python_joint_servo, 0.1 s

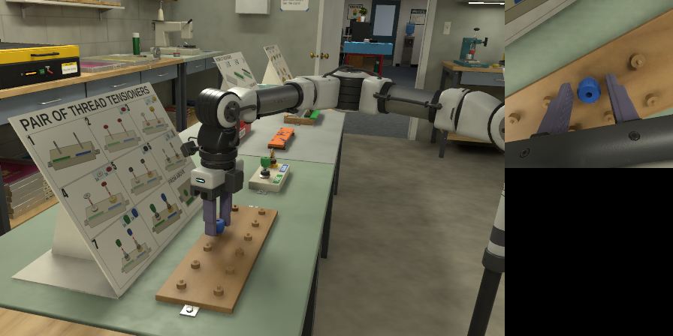R joints 50 93 -91 93 -87 89 -105, 787 -36 33, 0 0 -100, -54 -84 0, 39. Torso joints 564. Camera 781 711 399, -7 -94 -32, -100 7 3
arm.servo_j([0.875, 1.618, -1.587, 1.618, -1.523, 1.552, -1.827])
arm.gripper.move(0.039)
torso.move(0.564)

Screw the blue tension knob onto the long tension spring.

arm.servo_j([0.878, 1.620, -1.588, 1.625, -1.530, 1.547, -1.822])
arm.gripper.move(0.015)
